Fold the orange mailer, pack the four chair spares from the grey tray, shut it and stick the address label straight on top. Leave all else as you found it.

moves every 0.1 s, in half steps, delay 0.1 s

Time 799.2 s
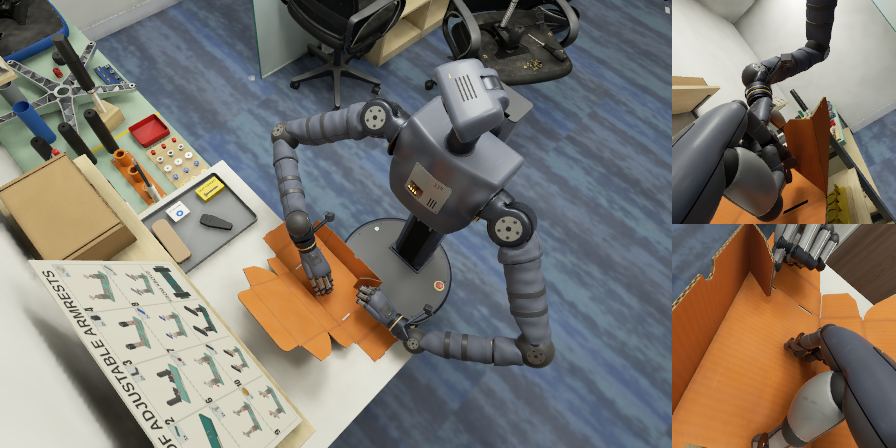C563 R511819365500600498556498417096t516491622i521605625m504606625r487607622l472605602e480769462 L544813353447564555545577454000t521456580i517452625m506457574r490460566l478461560e649769300

L502508516
L500500500
L507484473500492500500
L517470446500484500500
L526478437500480500500
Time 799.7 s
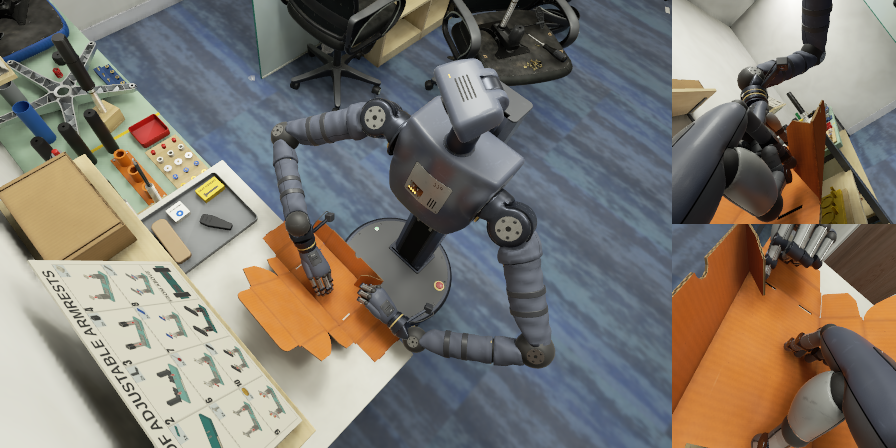C563 R511819365501600498556498417096t516491622i521605625m504606625r487607622l472605602e480769462 L547811349445564553546577456000t521456580i517452624m506457574r490460566l478461560e653766299

L526494437500482500500i500499500
L512508437500486498500
L497516430498490496500
Rm501496502 L492512416495492492500i500498501
L493504406493494491500i500498501
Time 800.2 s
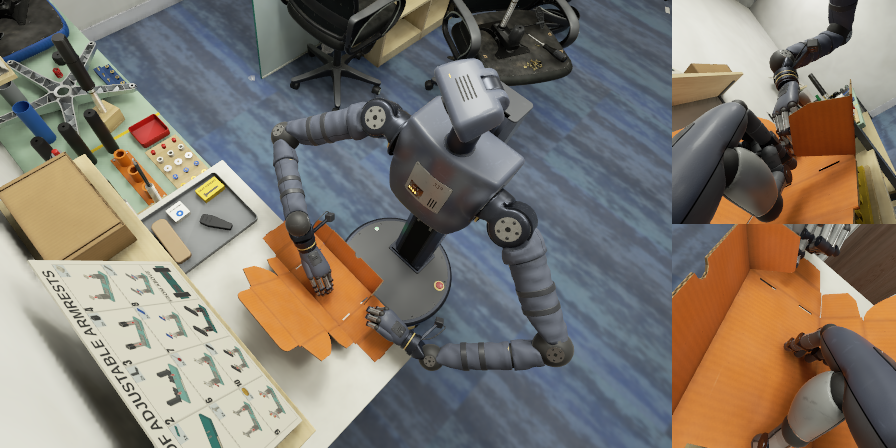C563 R511819365501600498556498417096t516491622i521605625m504606625r487607622l472605602e480769462 L549812329440567544554574460000t521456580i518454624m506457574r490460566l478461560e658762299

L490500402491494489500
Rm500496502 L482498403490492485500
L465498409488490483500
L445502417488490481500e447480475
L429506429488490479500e431482475
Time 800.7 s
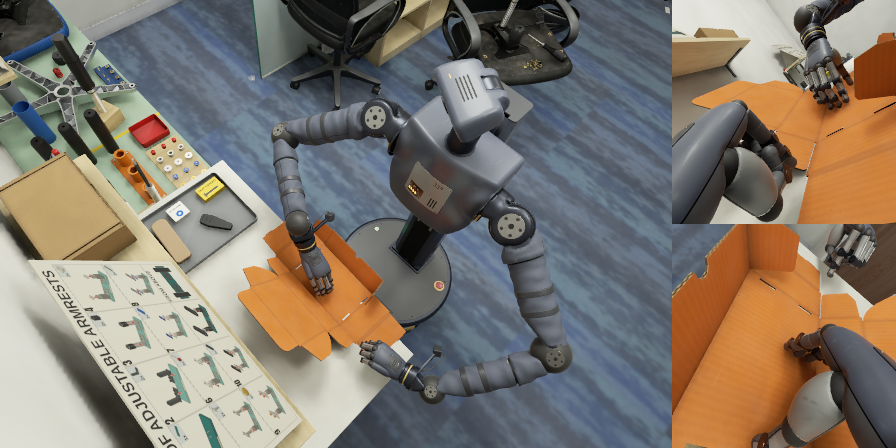C563 R511819365501600497556497417096t516491622i521605625m504606626r487607622l472605602e480769462 L542812304448579533567562458000t521456580i518452625m506457574r490460566l478461560e649756294

L424508443488490481500e426486479
L451506469491492489500
L483502490
Rm500496501
L500502500500500500500
